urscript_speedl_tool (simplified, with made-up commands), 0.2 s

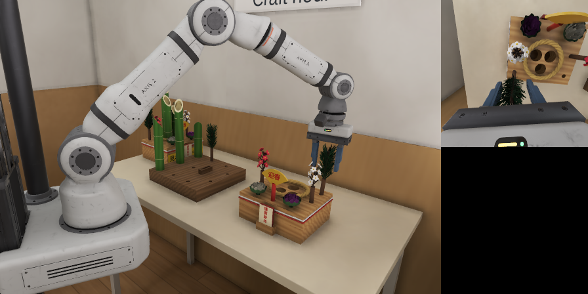R 303 329 845, -1 100 -1, -85 -1 53, 52. Base. Camera 507, 0 31 95, 100 -1 0

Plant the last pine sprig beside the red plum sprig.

speedl(in_tool([0.001, 0.001, -0.141, 0.00, 0.00, 0.00]), a=5)
rq_move(135)
set_base([0.000, 0.000, 0.00])
